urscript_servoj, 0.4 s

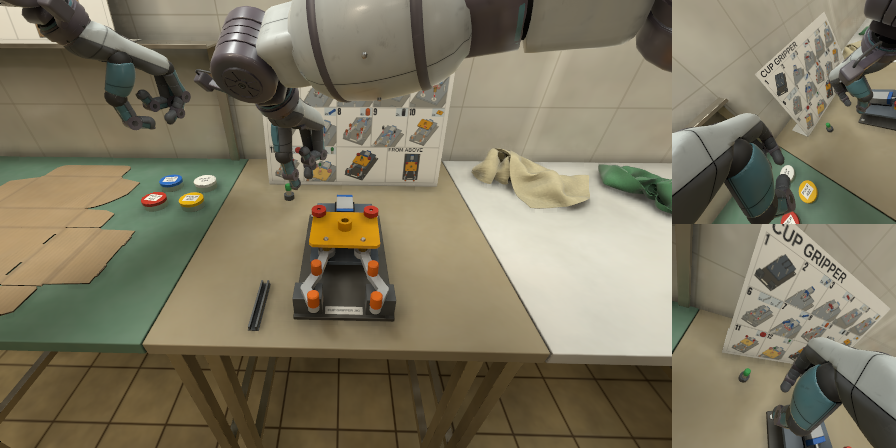R joints 149 13 -109 91 77 -87 106, 813 81 103, -1 -1 -100, 87 -49 0, 12, tips 22 35 153, 23 81 155, 9 54 93. L joints -21 121 66 92 106 -58 1, 823 337 194, 0 0 -100, -87 50 0, 8, tips 24 -38 133, 26 -78 136, 8 -54 93. Torso joints 278. Base. Camera 266 2 391, 80 2 -60, 2 -100 0
servoj([2.6063, 0.2196, -1.8959, 1.5930, 1.3416, -1.5174, 1.8568]) # right
rq_move(229) # right
set_thumb([0.022, 0.035, 0.153]) # right
set_index([0.023, 0.081, 0.155]) # right
set_middle([0.009, 0.054, 0.093]) # right
servoj([-0.3618, 2.1102, 1.1571, 1.6118, 1.8495, -1.0057, 0.0108]) # left
rq_move(239) # left
set_thumb([0.024, -0.038, 0.133]) # left
set_index([0.026, -0.078, 0.136]) # left
set_middle([0.008, -0.054, 0.093]) # left
set_torso([0.278])
set_base([0.000, 0.000, 0.0000])

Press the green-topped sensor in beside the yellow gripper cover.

servoj([2.5693, 0.2254, -1.8853, 1.5429, 1.2864, -1.4059, 1.6985]) # right
set_thumb([0.021, 0.035, 0.153]) # right
set_middle([0.008, 0.054, 0.093]) # right
set_thumb([0.024, -0.038, 0.134]) # left
set_index([0.026, -0.078, 0.135]) # left
